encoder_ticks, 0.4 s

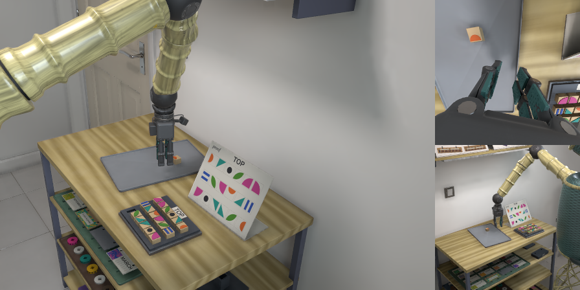R joints 122 34 20 103 -64 -40 -85, 725 -328 80, -1 0 -100, -82 -57 1, 34. Torso joints 702. Base. Camera -412 -933 825, 83 30 -47, 36 -93 4
3435,2435,2278,3215,1318,1595,1077,34,702,0,0,2048

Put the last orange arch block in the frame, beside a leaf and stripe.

3352,2434,2377,3085,1333,1522,795,34,701,0,0,2048
